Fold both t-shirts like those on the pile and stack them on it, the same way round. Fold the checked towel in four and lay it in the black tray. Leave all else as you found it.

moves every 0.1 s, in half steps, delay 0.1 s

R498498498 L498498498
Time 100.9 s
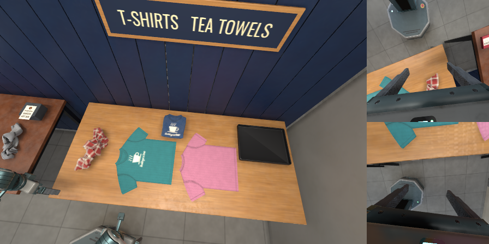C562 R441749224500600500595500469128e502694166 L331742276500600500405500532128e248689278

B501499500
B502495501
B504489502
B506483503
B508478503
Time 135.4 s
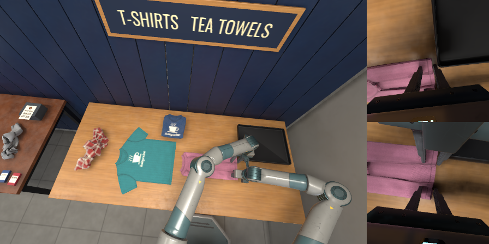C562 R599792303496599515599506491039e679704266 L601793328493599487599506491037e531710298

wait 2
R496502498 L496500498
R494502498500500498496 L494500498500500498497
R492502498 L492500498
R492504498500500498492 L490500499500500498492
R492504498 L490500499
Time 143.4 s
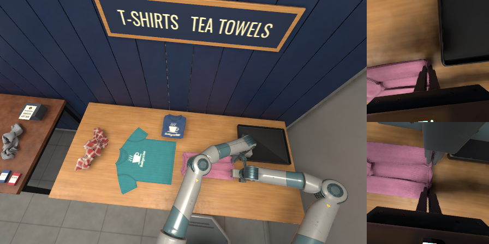C562 R595791304497599514599504491006e675703269 L597791328494599486599505491007e526709300

R484446497499500490500 L484448499499500490500
R480446499499500490500e463456518 L480446499499500490500
R474444502499500490500 L472444502499500490500
R468444500499500490500 L466442500499500490500
R458442501499500490500 L456440501499500490500
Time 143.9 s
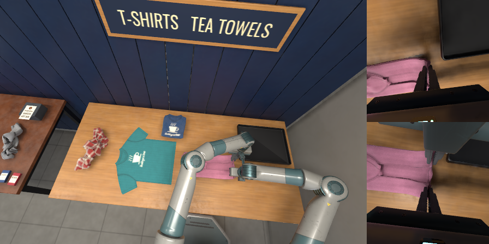C562 R592780304504599514600497491005e667693273 L594780328502599486599497490007e515701302

R450440501499500490500 L450440501499500490500
R440440504499500490500 L440442502499500490500
R432442504499500490500 L432444502497500490500
R424448505499500490500 L424446503497500490500
R416452503499500490500e400462532 L418450505497500490500
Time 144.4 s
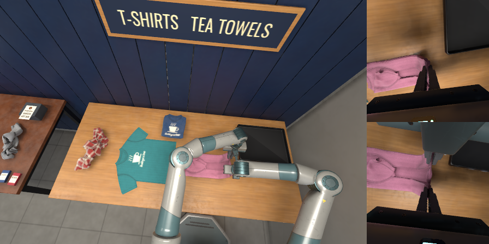C562 R581768305511599513599490491005e653684278 L583769329508599485599490490007e498694304

R410456503499500490500e392464531 L410456505499500490500
R404462506499500490500e386468529 L404462506497500490500
R398468506499500490500 L398468504497500490500
R396476506499500490500 L396474506497500490500
R394486506499500490500 L394484504500500492500
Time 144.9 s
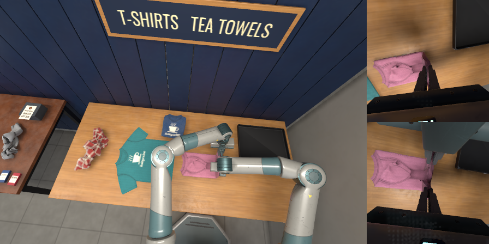C562 R563761306518598512598483491005e630678284 L565761330515598484598483491007e475692303

R396494506500500492500 L396494506500500492500
R398502506500500492500 L398502504500500492500
R400510504500500492500 L400510506497500490500e404520478
R404518504500500492500 L404518506497500490500
R410526503501500490500 L410524505497500490500
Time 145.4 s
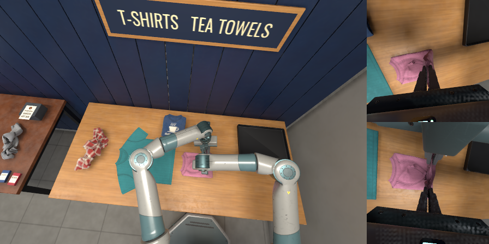C562 R541760308525596511597476491005e605679287 L544761332522596484597476491007e454694298

R418532505501498490500 L418532503500500492500
R426538505501498490500 L426538503500500492500
R434542504500498492500e408538496 L434542502500500492500
R442546502500500492500e415534491 L442544502500500492500
R452546501502500492500e423540493 L450548501499500490500
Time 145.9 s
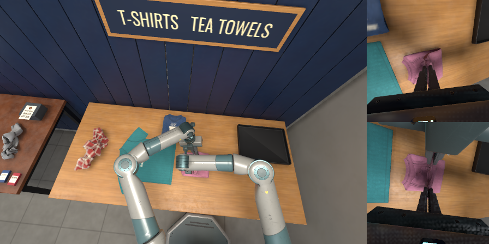C562 R525768309531594511595469491005e584686287 L527768333528594483595470491007e439702293

R460548500502500492500e429542492 L458548503499500490500
R468548500502500492500 L468550500499500490500
R476548501500500492500 L476548501500500492500
R482548499500500492500 L482546499500500492500
R488546499499500490500 L488544499500500492500
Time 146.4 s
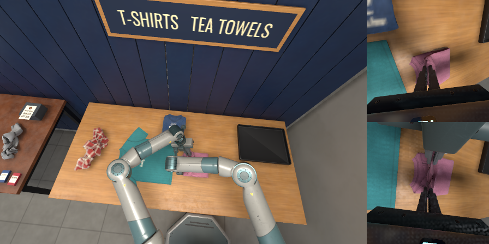C562 R518777309537592510593464491005e574692285 L520777334534592483593464491007e433708290

R492542498499498490500e468566500 L492540498499500490500
R496536498499498490500e484590507 L496536498499500490500
R500524498e493578508 L498524498
Re494548504
hold
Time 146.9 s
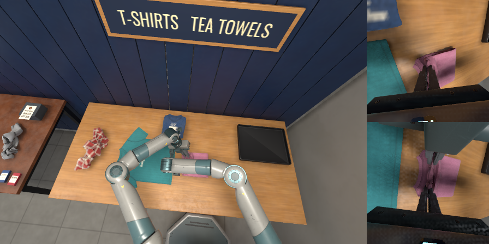C562 R516786310542590510591458492005e569706286 L518786334540590482590458491007e429715288

hold
hold
hold
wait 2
R504498498 L506498498
hold
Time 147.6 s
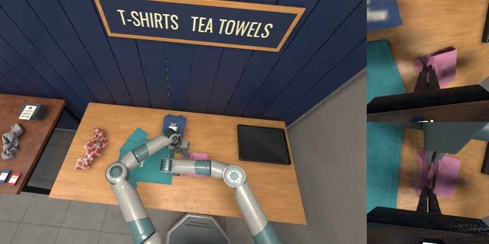C562 R516786310543590510590458492005e569707286 L518786334540590482590458491007e429715288

R504498498
hold
hold
L502498498
R502498498500500500510 L502498498500500500507
R502498498500500502500 L502498498500500502500
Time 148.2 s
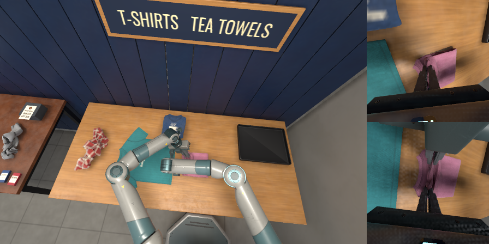C562 R516786310543590510590458492014e569707286 L518786334540590482590458491007e429715289

R500498498500500506514 L500498498500500506522
R498498498500502508500 L496498498500500508500
R496498498503500510500 L494498498503500510500
R490500499503500514500 L490500499503500514500
R484500499503500520500 L486500499503500520500
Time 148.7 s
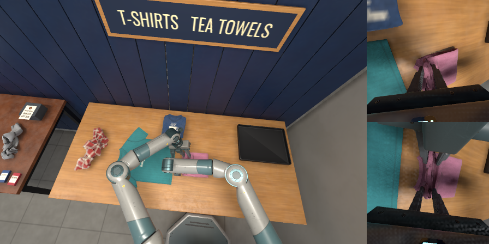C562 R515786310538592511592463492028e572706287 L517786334535592483592463491029e430713289

R478502499501500524500 L478502499501500524500
R472504502501500524500 L472502502502500526500
R468504500501500524500 L468504502502500526500
R466504500503500524500 L466502502503500524500e521476511
R466502500503500524500 L466502500503500524500
